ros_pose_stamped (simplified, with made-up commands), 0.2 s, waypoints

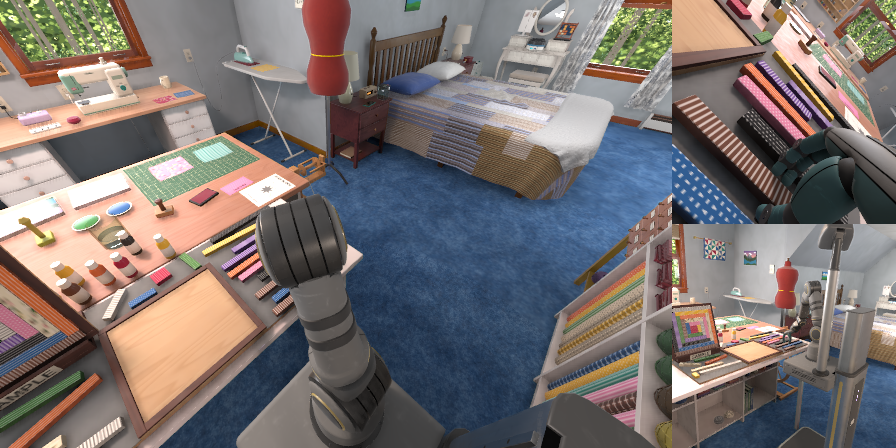R 412 -131 32, 0 0 -100, 100 0 0, 28, tips 13 19 104, 20 60 105, 5 60 105. Base. Camera -4 99 670, 49 -52 -70, -73 -69 0
pose: {position: {x: 0.4122, y: -0.1311, z: 0.0318}, orientation: {x: 0.707, y: 0.707, z: 0.001, w: 0.000}}
gripper: {position: 0.0283}
thumb: {thumb_x: 0.0127, thumb_y: 0.0191, thumb_z: 0.1043}
index: {index_x: 0.0199, index_y: 0.0598, index_z: 0.1049}
middle: {middle_x: 0.0052, middle_y: 0.0601, middle_z: 0.1050}
base: {forward: 0.0000, left: 0.0000, turn_left: 0.000}

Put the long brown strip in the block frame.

pose: {position: {x: 0.4116, y: -0.1309, z: 0.0308}, orientation: {x: 0.707, y: 0.707, z: 0.001, w: 0.000}}
gripper: {position: 0.0281}
thumb: {thumb_x: 0.0128, thumb_y: 0.0186, thumb_z: 0.1043}
